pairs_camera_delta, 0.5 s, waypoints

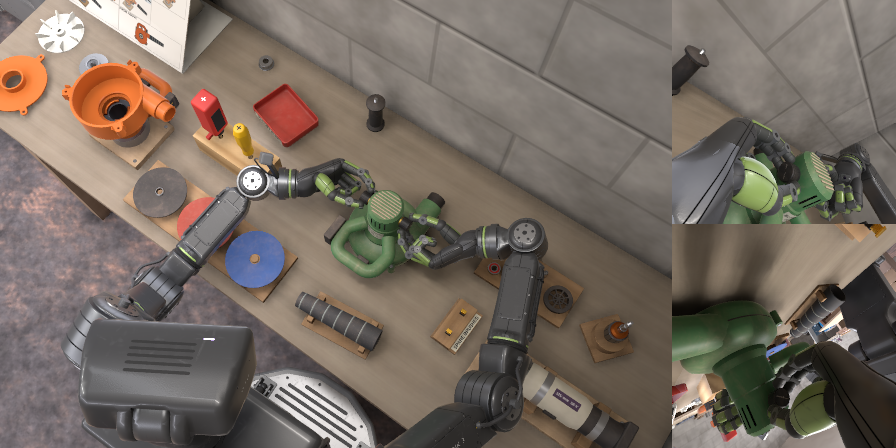R 143 6 1297, -79 -55 25, -47 82 31, 19, tips 15 29 125, 24 62 125, 6 63 126, -10 40 66, -21 39 59. L 54 -55 1323, 79 56 -26, -61 72 -33, 20, tips 15 -29 124, 24 -63 125, 6 -64 125, -10 -40 66, -21 -39 59. Base. Camera 1363, -5 -35 -93

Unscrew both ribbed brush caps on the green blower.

R: position x=+0 y=+0 z=-1 rotation rx=+34.7 ry=+25.0 rz=-11.3 grip=-19 thumb thumb_x=+2 thumb_y=+28 thumb_z=-12 index index_x=-2 index_y=-12 index_z=-5 middle middle_x=-1 middle_y=-14 middle_z=-7 ring ring_x=+0 ring_y=+0 ring_z=-5 little little_x=+1 little_y=+0 little_z=-3 | L: position x=+0 y=-1 z=+0 rotation rx=-34.4 ry=-24.9 rz=+11.4 grip=-19 thumb thumb_x=+3 thumb_y=-27 thumb_z=-10 index index_x=-3 index_y=+14 index_z=-5 middle middle_x=-1 middle_y=+12 middle_z=-5 ring ring_x=+0 ring_y=+0 ring_z=-5 little little_x=+0 little_y=+0 little_z=-3 | base forward=+0 left=+0 turn_left=+0.0
